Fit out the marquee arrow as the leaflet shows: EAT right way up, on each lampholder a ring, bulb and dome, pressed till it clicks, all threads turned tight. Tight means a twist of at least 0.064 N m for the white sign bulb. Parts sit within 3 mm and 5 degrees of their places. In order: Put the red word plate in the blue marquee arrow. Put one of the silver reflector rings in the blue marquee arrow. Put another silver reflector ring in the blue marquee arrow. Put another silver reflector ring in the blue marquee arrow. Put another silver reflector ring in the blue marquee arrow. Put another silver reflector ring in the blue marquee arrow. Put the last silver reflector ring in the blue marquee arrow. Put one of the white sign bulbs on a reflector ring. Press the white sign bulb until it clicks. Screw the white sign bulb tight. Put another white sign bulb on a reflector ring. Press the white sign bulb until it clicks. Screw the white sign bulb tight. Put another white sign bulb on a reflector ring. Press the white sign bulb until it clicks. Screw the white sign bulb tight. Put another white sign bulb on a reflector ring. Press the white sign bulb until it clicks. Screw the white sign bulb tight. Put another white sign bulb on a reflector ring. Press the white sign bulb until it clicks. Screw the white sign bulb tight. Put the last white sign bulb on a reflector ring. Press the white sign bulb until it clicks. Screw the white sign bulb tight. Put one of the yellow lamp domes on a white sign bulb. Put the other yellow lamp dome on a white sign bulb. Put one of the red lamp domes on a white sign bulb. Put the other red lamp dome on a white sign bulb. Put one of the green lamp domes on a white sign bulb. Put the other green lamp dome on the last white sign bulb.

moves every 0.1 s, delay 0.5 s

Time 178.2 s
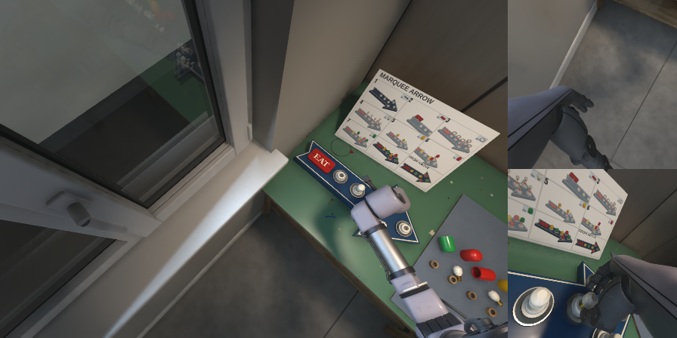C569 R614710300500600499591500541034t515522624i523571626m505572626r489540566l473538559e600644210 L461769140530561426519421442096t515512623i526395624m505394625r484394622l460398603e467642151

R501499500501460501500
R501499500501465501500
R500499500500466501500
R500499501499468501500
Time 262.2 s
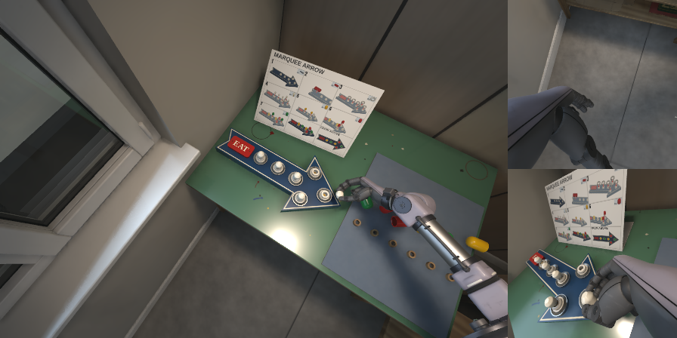C569 R570704308419557487511536593018t515530624i522564625m505563625r488542556l472540551e618630220 L457770141530561427520421442096t515512623i526395624m505394625r484394622l460398603e462643152

R489504520509500507500
R494504511505500504500
R498504504
R500503501
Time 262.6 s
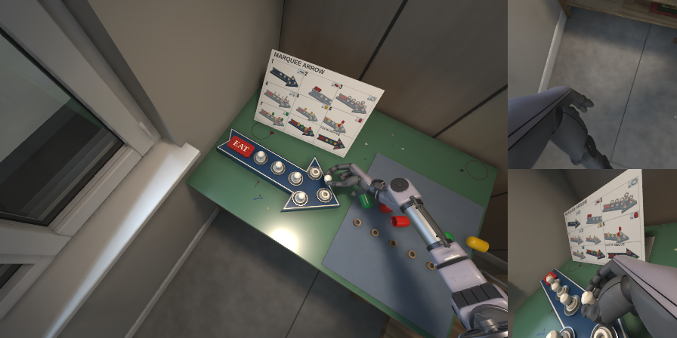C569 R562705323411546498505514599018t516530624i522564625m505563625r488543556l472540551e608638230 L457770141530561427520421442096t515512623i526395624m505394625r484394622l460398603e462643152

hold
R500501500
hold
hold
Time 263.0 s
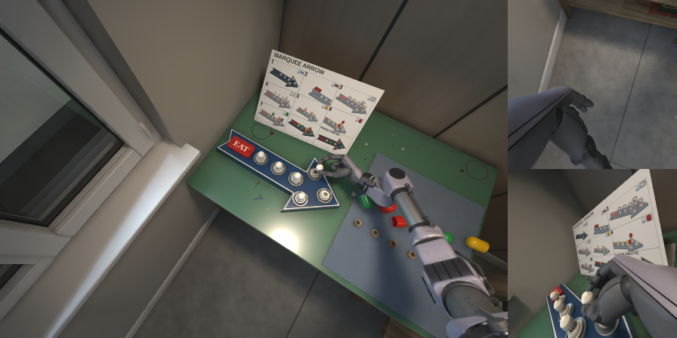C569 R557706332407536504504501600018t516530624i522564625m505563625r488543556l472540551e599642241 L457770141530561427520421442096t515512623i526395624m505394625r484394622l460398603e462643152

hold
R501502499
R501504499
R500507500501500500500
R500509500
R500508500
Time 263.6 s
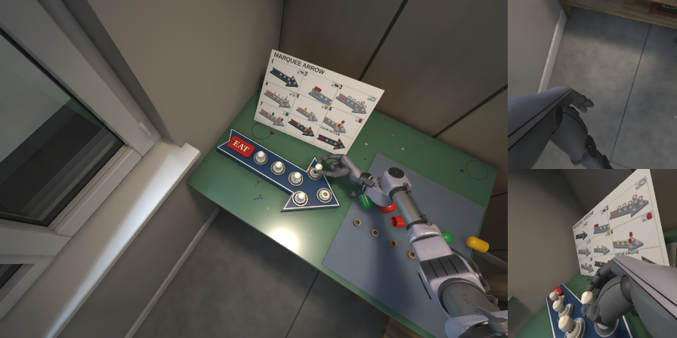C569 R557707332407536504504501600018t516530624i522564625m505563625r488543556l472540551e599642242 L457770141530561427520421442096t515512623i526395624m505394625r484394622l460398603e462643152

R500506500t501514496i500493498m500494497
R500505500t500505499i500498499m500498499
R500503500t500499500i500501500m500501500
R500502499
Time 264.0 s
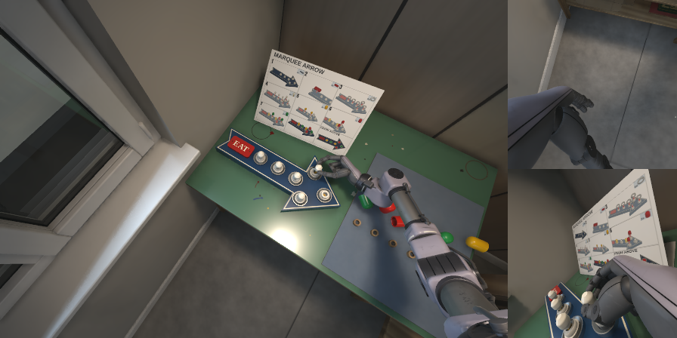C569 R557709332407536504504500600018t516530624i522564625m505563625r488543556l472540551e598642243 L457770141530561427520421442096t515512623i526395624m505394625r484394622l460398603e462643152

Rt501499500
Rt500499500i500501500m500500499
Rt500497500i500503500m500503500
Rt500494500i501507500m500508500r500499503l500499502
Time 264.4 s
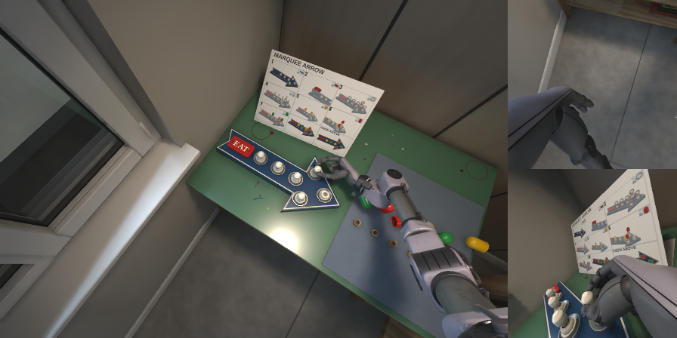C569 R557712332407536504504500600020t515529625i522565625m505564625r488543556l472540551e595643246 L456770141530561427520421442096t515512623i526395624m505394625r484394622l460398603e462644152

Rm500508500r500499505l500499504
Rt500496500i500503500m500505500r500499505l500499504
Rm500501500r500499505l500499505
R500499500500500496500t499499500i500499500m500499500r500499505l500499504
R499499500499500490500r500499504l500499503
R498498500499500485500
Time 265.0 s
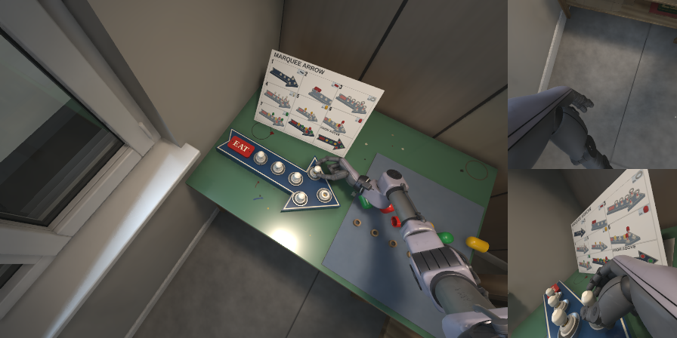C569 R557712332407536504504500600028t516525625i522569625m505568626r488543556l472540552e595643246 L457770141530561427520421442096t515512623i526395624m505394625r484394622l460398603e462643152

R498497500499500483500r500499501l500500501
R497496500500500481500
R497496501500500480500
R496497501500501481500
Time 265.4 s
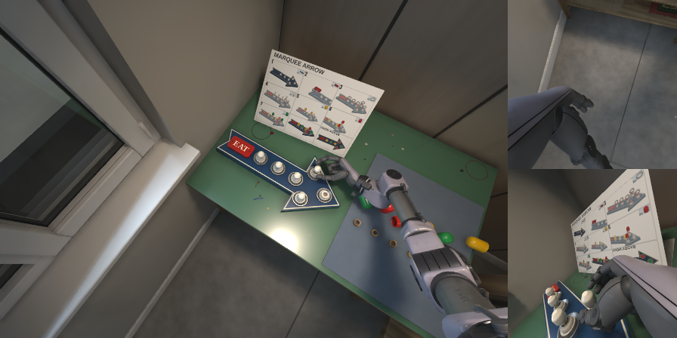C569 R557712332408538504504500600035t516522625i523572625m505573626r489541563l473538558e596643245 L456770141530561427520421442096t515512623i526395624m505394625r484394622l460398603e462643152

R496498501500501481500
R496499500499500480500
R496499500499500480500
R495499500499500480500
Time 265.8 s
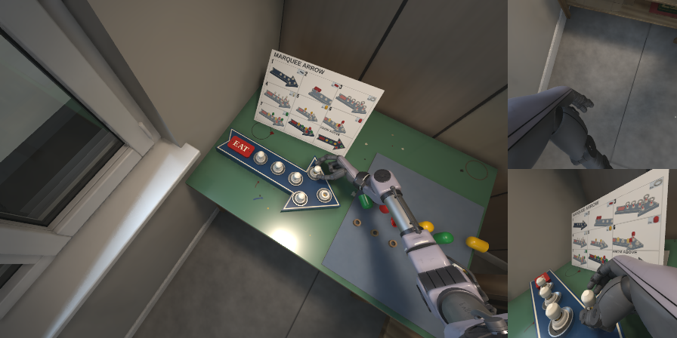C569 R557712332420560503504500600035t515522625i523572625m505572625r489540566l473538559e597644235 L457770141530561427520421443096t515512623i526395624m505394625r484394622l460398603e462644152

R495500499499500480500
R496500500499500480500
R496500500498500480500
R495500500498500479500
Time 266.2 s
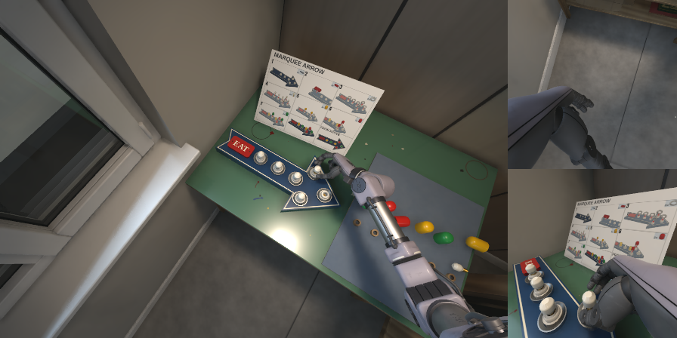C569 R556711332440580503504499600035t515522625i523572625m505572625r489540566l473538559e590648229 L457770141530561427520421443096t515512623i526395624m505394625r484394622l460398603e462643152

R495501500499500480500
R496502499499500483500
R497502499499497487500
R498501500499480492500
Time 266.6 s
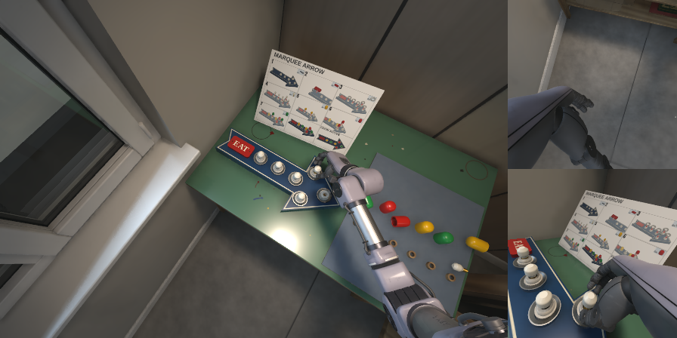C569 R556711332465594503504499600035t515522625i523572625m505572625r489540566l473538559e579652227 L456770141530561427520421443096t515512623i526395624m505394625r484394622l460398603e462643152

R500501500500459496500
R502500500500448499500
R501500499500445500500
R500499500499445501500
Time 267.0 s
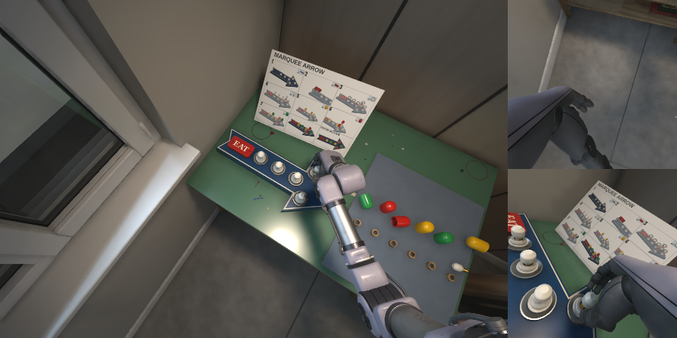C569 R555711332492600501505499600035t515522625i523572625m505572625r489540566l473538559e567654227 L456770141530561427520421442096t515512623i526395624m505394625r484394622l460398603e462643152

R500499500499445502500t500502500i500499500m500498500
R501499501499446502500t500506500i500496500m500495500
R501499500499446501500t500509500i499492500m500492500
R500499500499445501500t500505500i499490500m500495500
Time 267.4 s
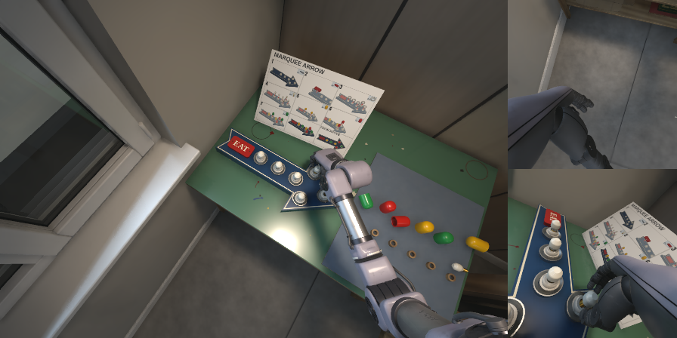C569 R555711332501600500457500590035t515522625i523572625m505572625r489540566l473538559e574653231 L457770141531561427520421442096t515512623i526395624m505394625r484394622l460398603e462643152

R499498501499449501500t500505500i500495500m500494500
R499498500499486501500t500501500i500499500m500499500
R500499499499526501500t501507498i500497499m500497499r500500499l500500499
R501501497499546500500t501515495i500494498m500495497r500500497l500500497
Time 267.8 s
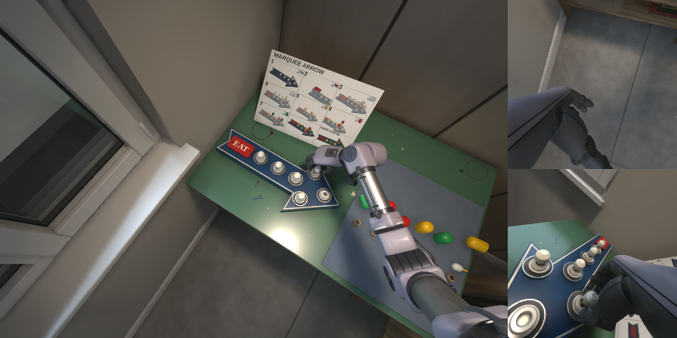C569 R555712332501600500405501532032t515524625i523571625m505570625r489540566l473538559e582647248 L457770141531561427520421442096t515512623i526395624m505394625r484394622l460398603e462643152

R499501498500550501500t502517494i499492497m500492496
R499501499500550501500t502515495r500500497
R499500499500551501500t503516495i499491497m500491497r500500497l500500498
R498500499501552501500l500500498
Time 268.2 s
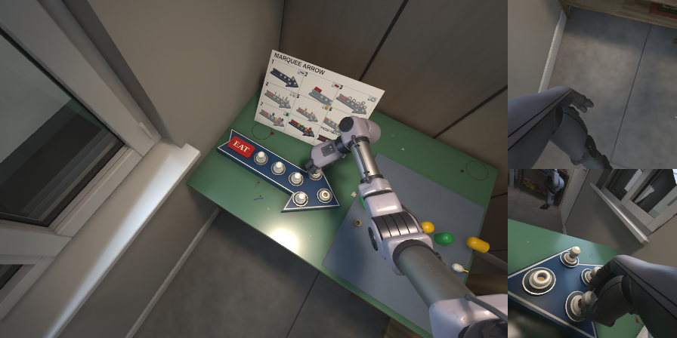C569 R555711333500600501403500475021t515528625i522564626m505563626r489540566l473538559e576642264 L456770141530561427520421442096t515512623i526395624m505394625r484394622l460398603e462644152

R498500499501552500500r500500497l500500498
R499500500501552500500r500501497l500501498
R499500500501550500500
R499500500500551500500m500492497r500501498l500501498
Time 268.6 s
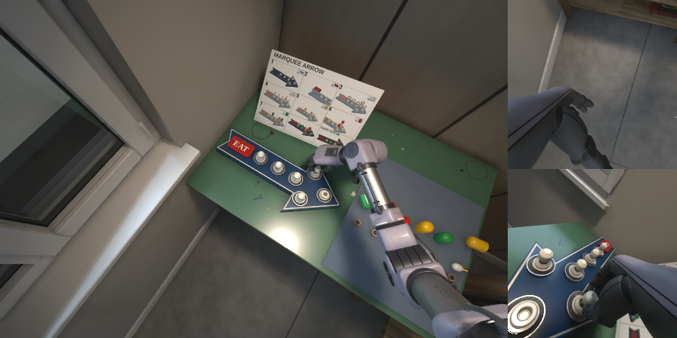C569 R555711332500600500410501543017t514531624i522564625m505563625r489540563l473538557e583648246 L457770141530561427520421442096t515512623i526395624m505394625r484394622l460398603e462643152

R498500500500552499500
R499500501500552499500
R499500501500551499500r500501499l500501499
R499500501500552499500
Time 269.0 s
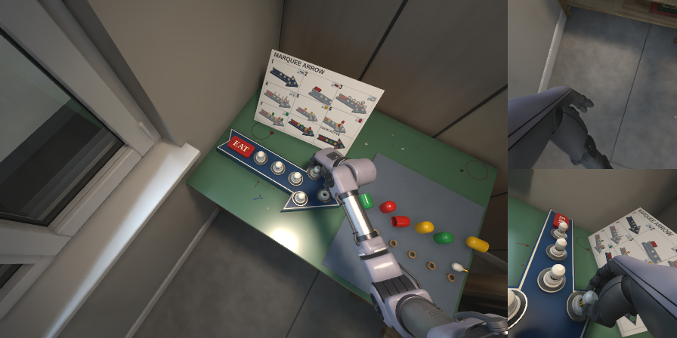C569 R555711332500600500465500594017t515531624i522564625m505563625r489540559l473538554e573653230 L456770141530561427520421443096t515512623i526395624m505394625r484394622l460398603e462643152

R499500501500551499500
R500500501500551499500
R500500501500552499500
R500500501499552499500
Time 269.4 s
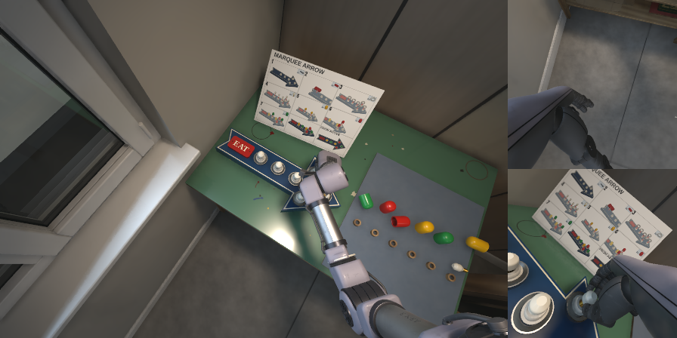C569 R555711332499600500538500592017t515531624i522564625m505563625r488541557l473539552e556654229 L456770141530561427520421442096t515512623i526395624m505394625r484394622l460398603e462643152

R501500501499552500500
R501500501499551500500
R501500500499550500500t502513496i499493498m500494497r500501499l500500499
R501500500499552500500t501505499i500497499m500498499r500501500
